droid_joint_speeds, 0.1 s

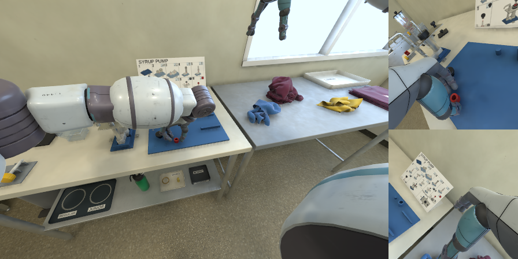R joints 40 100 20 97 98 -82 10, 601 -620 411, 0 0 -100, 100 0 0, 119, tips 21 -14 152, 30 130 154, 6 130 155. L joints 124 -2 -102 97 70 -108 141, 629 -203 26, -1 1 -100, -71 -70 0, 33, tips 22 -32 153, 33 -85 154, 9 -85 154. Torso joints 390. Base. Camera 221 -45 478, 62 -40 -68, -54 -84 0

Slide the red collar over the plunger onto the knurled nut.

[0.00, 0.00, 0.00, 0.00, 0.00, 0.00, 0.00, 0.00, 0.000, 0.000, 0.000, 0.000, 0.000, 0.000, 0.000, 0.000, 0.000, 0.00, 0.00, 0.00, 0.00, 0.00, 0.00, 0.00, 0.73, -0.001, -0.010, -0.003, -0.006, -0.024, 0.000, 0.000, -0.031, 0.006, 0.000, 0.000, 0.000, 0.00]
